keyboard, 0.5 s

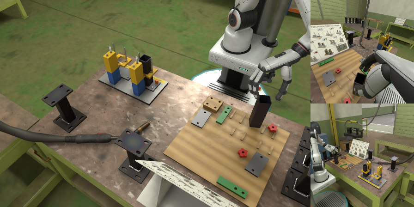R 429 771 696, -8 91 -41, -98 0 19, 64, tips 22 24 177, 33 109 178, 9 109 178, -14 57 94, -30 56 85. Base. Camera 981, -4 76 65, 100 5 0

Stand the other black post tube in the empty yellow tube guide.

> a4 f19 w3 q1 l1
